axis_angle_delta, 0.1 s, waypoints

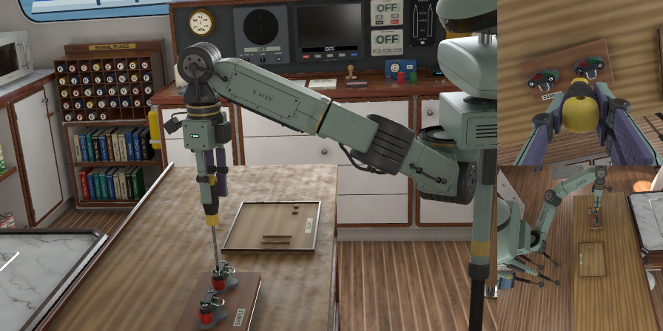R 733 237 246, 0 1 -100, -37 -93 -1, 31. Base. Camera 584 1419 685, 6 -95 -31, -100 -4 -7

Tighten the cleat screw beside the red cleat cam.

position: -0.1 0.1 -0.3; rotation: 0.00 0.02 -1.00 42.8; gripper: 0.0
base: 0.0 0.0 0.0
